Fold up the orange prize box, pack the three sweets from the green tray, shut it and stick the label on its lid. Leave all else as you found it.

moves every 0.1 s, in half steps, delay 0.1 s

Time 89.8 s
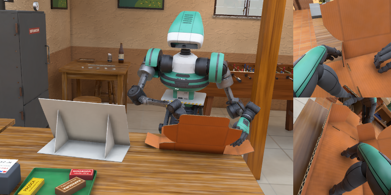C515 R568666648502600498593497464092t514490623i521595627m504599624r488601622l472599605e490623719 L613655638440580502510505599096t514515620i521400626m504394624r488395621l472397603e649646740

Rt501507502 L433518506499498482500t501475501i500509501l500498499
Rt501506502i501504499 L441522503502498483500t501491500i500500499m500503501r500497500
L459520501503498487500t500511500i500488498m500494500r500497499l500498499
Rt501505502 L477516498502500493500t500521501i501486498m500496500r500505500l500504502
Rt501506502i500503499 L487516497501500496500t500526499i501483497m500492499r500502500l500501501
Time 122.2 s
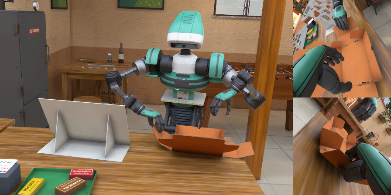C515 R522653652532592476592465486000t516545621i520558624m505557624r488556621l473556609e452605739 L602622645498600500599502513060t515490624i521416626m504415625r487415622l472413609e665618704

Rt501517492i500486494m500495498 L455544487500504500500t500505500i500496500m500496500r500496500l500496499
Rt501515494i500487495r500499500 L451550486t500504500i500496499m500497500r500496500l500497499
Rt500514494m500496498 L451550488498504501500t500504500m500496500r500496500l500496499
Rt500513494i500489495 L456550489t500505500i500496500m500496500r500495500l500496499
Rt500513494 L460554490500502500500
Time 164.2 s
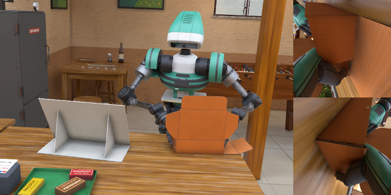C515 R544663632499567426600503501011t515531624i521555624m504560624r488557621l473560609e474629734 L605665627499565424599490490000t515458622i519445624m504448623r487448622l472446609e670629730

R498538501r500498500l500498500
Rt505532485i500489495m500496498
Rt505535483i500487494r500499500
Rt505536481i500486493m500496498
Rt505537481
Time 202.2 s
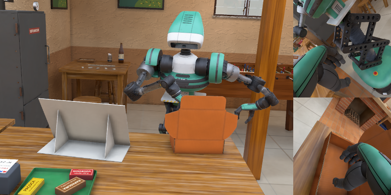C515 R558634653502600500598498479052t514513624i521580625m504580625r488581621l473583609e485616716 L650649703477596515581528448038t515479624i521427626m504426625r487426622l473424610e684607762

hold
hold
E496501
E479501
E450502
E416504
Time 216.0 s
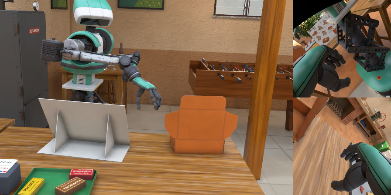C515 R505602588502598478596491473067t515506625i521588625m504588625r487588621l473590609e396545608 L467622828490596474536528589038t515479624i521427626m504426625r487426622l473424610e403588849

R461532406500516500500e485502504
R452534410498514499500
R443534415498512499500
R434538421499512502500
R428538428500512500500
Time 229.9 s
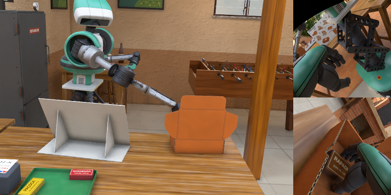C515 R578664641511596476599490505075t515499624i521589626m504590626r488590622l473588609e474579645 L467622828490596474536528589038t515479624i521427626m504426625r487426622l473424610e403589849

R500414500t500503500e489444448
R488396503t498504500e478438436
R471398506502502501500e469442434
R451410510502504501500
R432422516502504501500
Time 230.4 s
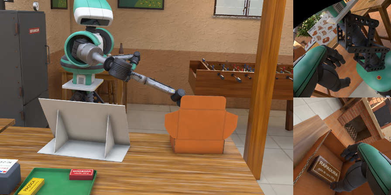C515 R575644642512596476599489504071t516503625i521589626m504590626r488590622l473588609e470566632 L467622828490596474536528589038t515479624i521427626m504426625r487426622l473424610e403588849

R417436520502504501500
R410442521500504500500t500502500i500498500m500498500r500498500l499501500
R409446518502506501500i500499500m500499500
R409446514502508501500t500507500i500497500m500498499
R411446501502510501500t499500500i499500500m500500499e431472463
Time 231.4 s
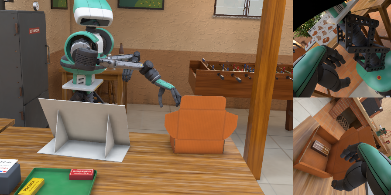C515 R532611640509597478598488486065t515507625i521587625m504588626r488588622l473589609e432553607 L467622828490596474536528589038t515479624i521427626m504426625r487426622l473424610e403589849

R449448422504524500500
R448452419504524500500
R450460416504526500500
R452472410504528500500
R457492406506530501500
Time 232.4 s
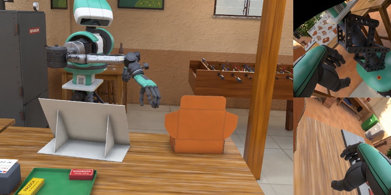C515 R506600592501599486577490437066t515506625i521587625m504588626r488588622l473589609e401552607 L467622828490596474536528589038t515479624i521427626m504426625r487426622l473424610e403589849

R465534406505534498500
R462536408505532498500
R448540419503532499500
R437542432504532497500
R426546447504528497500
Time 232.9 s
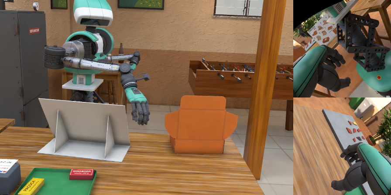C515 R495611567499600491553493416066t515506625i521587625m504588626r488588622l473589609e398553607 L467622828490596474536528589038t515479624i521427626m504426625r487426622l473424610e403588849

R416548462503524499500e456508512
R410550470504522500500e452504517
R410550475505522498500e454500518
R409550476503522499500e456500519
R411550477503522499500e460500518
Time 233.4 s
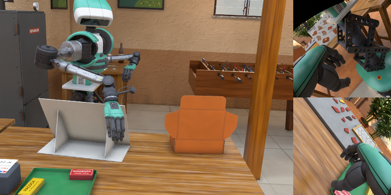C515 R472624557499600496531496405066t515506625i521587625m504588626r488588622l473589609e387553611 L467622828490596474536528589038t515479624i521427626m504426625r487426622l473424610e403589849

R411550477504522500500e468502516
R409550476504522500500
R410548475504522497500
R414548476503520499500
R449528486502512501500
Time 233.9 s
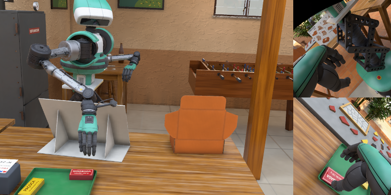C515 R447638550500600499511499401066t515506625i521587625m504588626r488588622l473589609e378553616 L467622828490596474536528589038t515479624i521427626m504426625r487426622l473424610e403588849

R484508497
hold
R502500501500500500500
hold
R501506498
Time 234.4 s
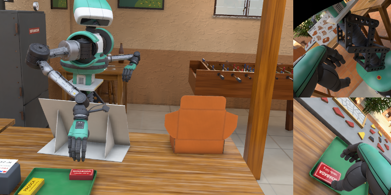C515 R441642548500600500506500400066t515506625i521587625m504588626r488588622l473589609e377553616 L467622828490596474536528589038t515479624i521427626m504426625r487426622l473424610e403588849

R501544494
R501584489e540524477
R503588490e546526478 Le500500500
R503572493e544520481
R501542494e530508488
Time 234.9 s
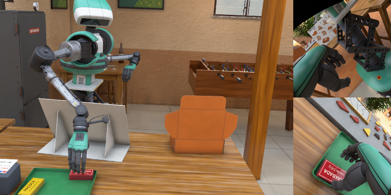C515 R441656547500600500506500400066t515506625i521587625m504588626r488588622l473589609e384557613 L467622828490596474536528589038t515479624i521427626m504426625r487426622l473424610e403589849

R500516491e522498491
R498512490t500502500e522494491
R498516490m500500499e525496490
R497516492t500502500i500497500m500497499r500498500l500499500
Ri500495500m500495500r500495500l500497500
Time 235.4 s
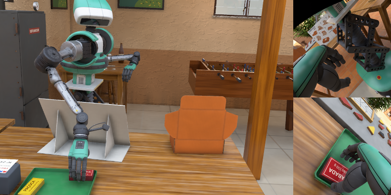C515 R442661545500600500506500400072t514501624i521587625m504588626r488588622l473589609e391557610 L467622829490596474536528589038t515479624i521427626m504426625r487426622l473424610e403588849

Rt501503501i500495500m500495500l500498500
Ri500495500m500495500r500495500l499500499
Ri500495500m500495500r500495500l499503498
R496514498t501503501i500495500m500495500r500495500l499503498
Ri500495500m500495500r500495500l499508498
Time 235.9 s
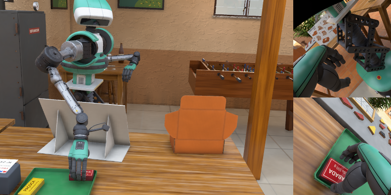C515 R442662544500600502506502400066t514499624i521580625m504581625r488582622l474582611e392557609 L467622829490596474536528589038t515479624i521427626m504426625r487426622l473424610e403588849

Ri500495500m500495500r500495500
Ri500495500m500495500r500495500
Rt501502500i500495500m500495500r500495500
Ri500495500m500495500r500495500
Ri500495500m500495500r500495500
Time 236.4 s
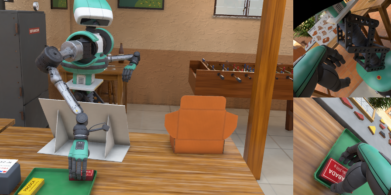C515 R442662544500600502506502400059t514499624i521572625m504573625r488574622l473590609e392557609 L467622829490596474536528589038t515479624i521427626m504426625r487426622l473424610e403588849

Ri500495500m500495500r500495500
Ri500495500m500495500r500495500
Ri500495500m500495500r500494500
Ri500495500m500495500r500495500
Ri500500499m500495500r500494500
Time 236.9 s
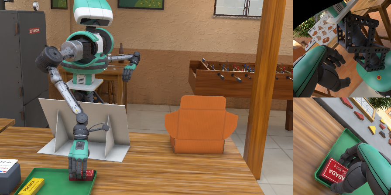C515 R442662544500600502506502400051t514500624i521565626m504565625r488566622l473590609e392557609 L467622829490596474536528589038t515479624i521427626m504426625r487426622l473424610e403588849

Rt501506501i500498500m500500499r500495500
Rt501511501i500496499m500499499
Rt501515501i500494499m500499499r500497499
Rt501516501i500494498m500498499r500497499
hold
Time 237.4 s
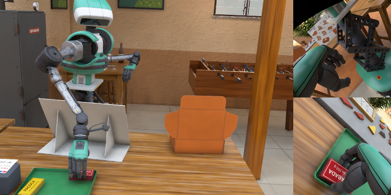C515 R442662544500600502506502400048t514500624i521563625m504563625r488561622l472590609e392557609 L467622829490596474536528589038t515479624i521427626m504426625r487426622l473424610e403588849

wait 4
R496508498t501508501i500498500m500499500r500498499
R496502498t499500500i500499500m500499500r500499500
R498500495t500499500i500501500m500501500r500501500l500501500e504492497
R498502495t499498500i500501500m500502500r500502500l500502499e512490494
R497504492t499498500i500502500m500503500r500503500l500503499e513494495
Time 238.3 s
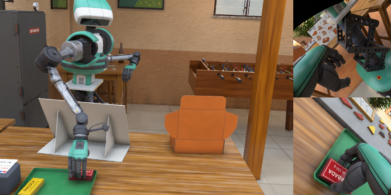C515 R441661544500600501506501400050t515499624i521563626m504563625r487562622l472590609e392556609 L467622828490596474536528589038t515479624i521427626m504426625r487426622l473424610e403588849

R498504490t499498500i500503500m500504500r500504500e514496494
R498510495t499494500i500513500m500513500r500508499l500508497e516498494
R497516501t500496500i500517500m500517500r500511499l500504498e514500494
Ri500518500m500518500r500517500
R496516505499500502500r500514500l500499500
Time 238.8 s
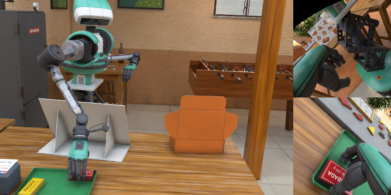C515 R442662543501600501505501400068t514493624i521575626m504576625r488570622l472596607e395554608 L467622828490596474536528589038t515479624i521427626m504426625r487426622l473424610e403588849

R496516503i500506500r500512500l499500500
Rt501498500l499500500
Rl499500500
Rl500499500
Rt501501500
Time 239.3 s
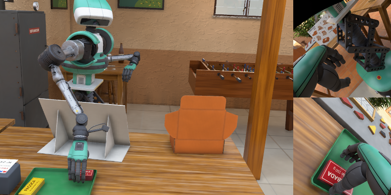C515 R441662543500600503505502400081t514491624i521587626m504587625r488587622l472590609e395554608 L467622828490596474536528589038t515479624i521427626m504426625r487426622l473424610e403588849

hold
Rt501502501
hold
Rt502503501
Rt502503501
Rt502504501
hold
Rt502505501
hold
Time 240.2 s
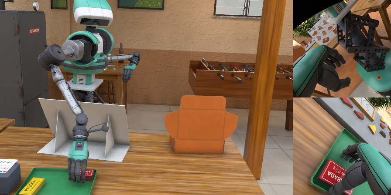C515 R441662543500600503505503400081t515491624i521587626m504587625r488587622l473587610e395554608 L467622829490596474536528589038t515479624i521427626m504426625r487426622l473424610e403588849

hold
Rt502506501
hold
R498510499
R498502499t502507502
R498496499t502507502
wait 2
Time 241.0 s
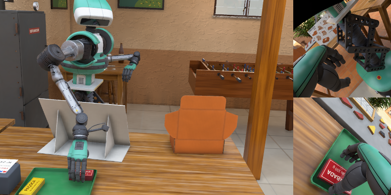C515 R441661543500600502505502400078t516493624i521587626m504587625r488587622l473587610e394554608 L467622828490596474536528589038t515479624i521427626m504426625r487426622l473424610e403589849

R501500498
Rt500506502
hold
Rt499505501
hold
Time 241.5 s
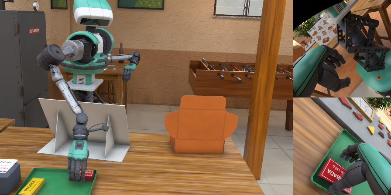C515 R441661543500600501505501400077t516494625i521587626m504587625r488587622l473587610e394554609 L467622828490596474536528589038t515479624i521427626m504426625r487426622l473424610e403588849

hold
Rt499504501
hold
Rt499504500
Rt499503500
hold
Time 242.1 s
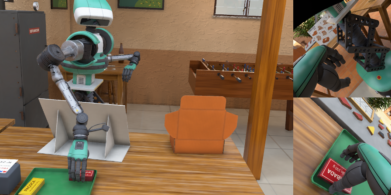C515 R441661543500600501505501400078t516494625i521587626m504587625r488587622l473587610e394554608 L467622828490596474536528589038t515479624i521427626m504426625r487426622l473424610e403588849

hold
Rt499503500
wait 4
Rt498503501
hold
hold
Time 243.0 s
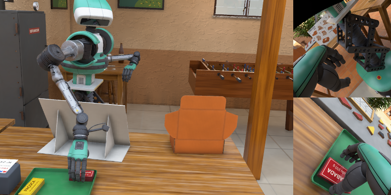C515 R441661543500600501505501400078t515494624i521587626m504587625r488587622l473588610e394554608 L467622828490596474536528589038t515479624i521427626m504426625r487426622l473424610e403588849

hold
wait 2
R500502496t499502501e509496500
R500502491e515494496
R500502487e515496496
R500502487e514498498
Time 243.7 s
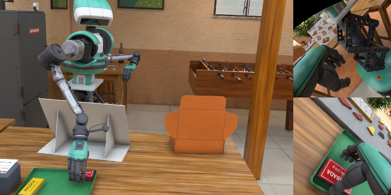C515 R441661542500600501505501400079t514493624i521587626m504587625r488587622l473588610e396553608 L467622828490596474536528589038t515479624i521427626m504426625r487426622l473424610e403588849

R500506491e514500498
R499508493t500505501l500501500e516500499
R499510497e513500495
R500508500e513500495
R500506500t501501500
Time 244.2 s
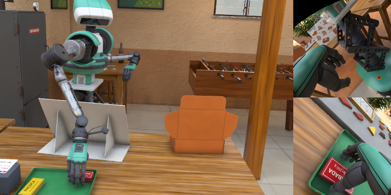C515 R441663540500600500505500400076t514496625i521587626m504587625r488587622l473589609e400553607 L467622828490596474536528589038t515479624i521427626m504426625r487426622l473424610e403588849

Rt501500500
hold
Rt500499500
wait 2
Rt500499500
Rm500499501r500499500
Rt500503500i500496500m500495501r500495500l500496500
R500500504m500495500
R499500506m500495500r500495500l500497500
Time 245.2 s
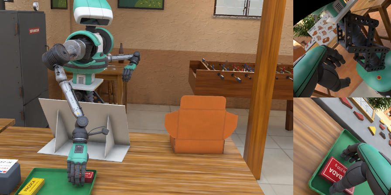C515 R441664540500600500505500400077t515494625i521586626m504586626r488586622l473588610e401553607 L467622828490596474536528589038t515479624i521427626m504426625r487426622l473424610e403588849

R500498504t500503500i500496500m500495500r500495500l500497500
R500498504t500503500i500495500m500495500r500495500l500496500
R499500506m500495500r500495500
R499500506t500502500i500495500m500495500r500495500l500497500
R499500506t500502500i500495500m500495500r500495500l500496500
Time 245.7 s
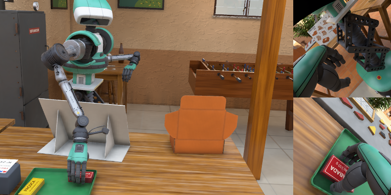C515 R441664542500600500505500400064t515500625i521579626m504577625r488578622l473581609e400553607 L467622828490596474536528589038t515479624i521427626m504426625r487426622l473424610e403588849

R500500504t500503500i500494500m500495500r500495500
R500500504i500494500m500495500r500495500l500497500
R499500506t500502500i500494500m500495500r500495500l500496500
R499498506t500502500i500493500m500494500r500495500
Rt500502500i500493500m500494500r500495500l500496500
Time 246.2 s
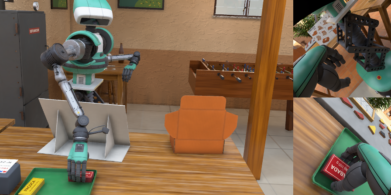C515 R441664543500600500505500400053t515503625i521571626m504570626r488570622l473576609e399552607 L467622828490596474536528589038t515479624i521427626m504426625r487426622l473424610e403588849

Rt500498499i500499499m500494499r500495500l500496500
Rt500503500i500498499m500500499r500495500l500492500
Rt500509500i499497499m500500499l500491500
Rt500514501i499494499
Rm500498499
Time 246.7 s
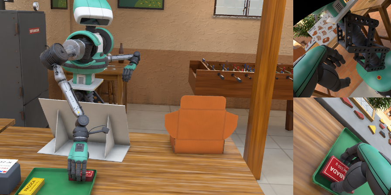C515 R441664544500600500505500400049t515502624i521567625m504566625r487564622l472567610e398552607 L467622828490596474536528589038t515479624i521427626m504426625r487426622l473424610e403588849

Rt500513500i500492498m500495499r500497499l500497500
R500500500i500491498
Rt499512500
R501466503
R502420501
R512394503500496500500
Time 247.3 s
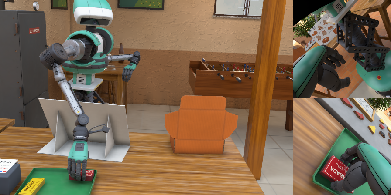C515 R441661544500600500505500400047t515504625i521566625m504565625r487563622l472562610e396551608 L467622828490596474536528589038t515479624i521427626m504426625r487426622l473424610e403588849

R528394511500492500500
R526426510500492500500
R513470504
hold
hold
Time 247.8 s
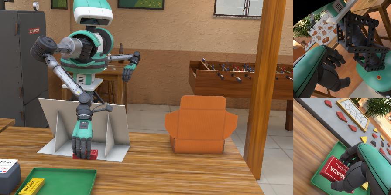C515 R446640546500600500510500400047t515503625i521566625m504565625r487563622l472562610e386544612 L467622828490596474536528589038t515479624i521427626m504426625r487426622l473424610e403588849

hold
hold
hold
R499498502
hold
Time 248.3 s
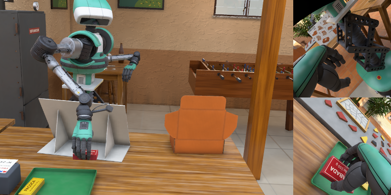C515 R446641545500600500510500400047t515503625i521566625m504565625r487563622l472562610e386545612 L467622828490596474536528589038t515479624i521427626m504426625r487426622l473424610e403588849

hold
R536470513500492500500
R572444526500482500500
R589438532500478500500
R593444534500476500500
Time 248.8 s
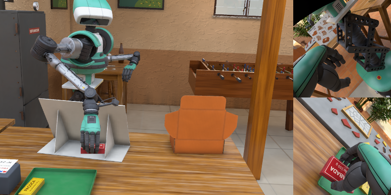C515 R455633549500600500518500402047t515503625i521566625m504565625r487563622l472562610e386544612 L467622828490596474536528589038t515479624i521427626m504426625r487426622l473424610e403588849

R595448533500476500500t498513500i500493498m501498499
R594448532500476500500
R591446533500476500500e529514490
R590446534500476500500e532520489
R588448542500474500500e534512490
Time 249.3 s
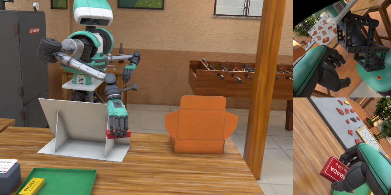C515 R481619558499600500540500408047t514504625i521565625m504565625r487564622l472562610e393545609 L467622828490596474536528589038t515479624i521427626m504426625r487426622l473424610e403588849

R581446552501470498500e528508492
R567454568500468500500e518506495
R556456582500466500500t500513500m500497499
R544460592500464500500
R537462598501462498500
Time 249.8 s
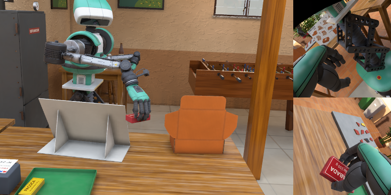C515 R500606576499600500565500424047t514504625i521565625m504565625r487564622l472562610e400547607 L467622828490596474536528589038t515479624i521427626m504426625r487426622l473424610e403588849

R534464601500462500500
R534464601500464500500
R536468600502464501500
R536476600502464501500t501513500
R543490600501464498500
